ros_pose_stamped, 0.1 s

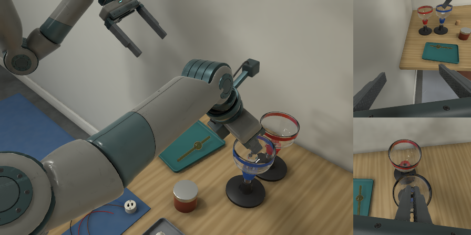R 705 -297 170, 51 19 -84, 34 -94 0, 7. L 523 167 202, 60 -52 -61, -66 -75 -1, 128. Camera 451 -780 690, 12 75 -65, 99 -16 0
right_pose: {position: {x: 0.7054, y: -0.2971, z: 0.1697}, orientation: {x: -0.945, y: -0.165, z: -0.279, w: 0.049}}
right_gripper: {position: 0.0067}
left_pose: {position: {x: 0.5232, y: 0.1670, z: 0.2019}, orientation: {x: 0.839, y: -0.318, z: 0.415, w: 0.150}}
left_gripper: {position: 0.1280}

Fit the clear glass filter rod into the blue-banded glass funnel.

right_pose: {position: {x: 0.7054, y: -0.2974, z: 0.1477}, orientation: {x: -0.945, y: -0.164, z: -0.280, w: 0.049}}
right_gripper: {position: 0.0000}
left_pose: {position: {x: 0.5232, y: 0.1672, z: 0.2019}, orientation: {x: 0.839, y: -0.318, z: 0.415, w: 0.150}}
